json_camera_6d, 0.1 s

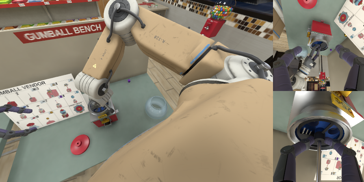R -223 75 548, -39 25 88, -63 63 -46, 19, tips 0 -16 146, 0 19 146. L -395 106 334, 37 25 89, -68 -58 45, 76, tips 0 47 146, 0 -46 147. Base. Head -44 53. Camera 666, 0 -60 -80
{"right": {"position": [-0.223, 0.075, 0.548], "rotation": [0.673, 0.735, 0.089, -0.627, 0.629, -0.459], "gripper": 0.019, "thumb": [0.000, -0.016, 0.146], "index": [0.000, 0.019, 0.146]}, "left": {"position": [-0.395, 0.106, 0.334], "rotation": [-0.635, 0.771, 0.047, -0.677, -0.585, 0.447], "gripper": 0.076, "thumb": [0.000, 0.047, 0.146], "index": [0.000, -0.046, 0.147]}, "base": [0.000, 0.000, 0.000], "head": [-0.776, 0.926]}

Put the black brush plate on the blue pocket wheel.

{"right": {"position": [-0.224, 0.074, 0.548], "rotation": [0.673, 0.735, 0.087, -0.627, 0.629, -0.460], "gripper": 0.005, "thumb": [0.000, -0.015, 0.145], "index": [0.000, 0.017, 0.146]}, "left": {"position": [-0.395, 0.106, 0.334], "rotation": [-0.635, 0.771, 0.046, -0.677, -0.585, 0.446], "gripper": 0.076, "thumb": [0.000, 0.047, 0.146], "index": [0.000, -0.046, 0.147]}, "base": [0.000, 0.000, 0.000], "head": [-0.775, 0.926]}
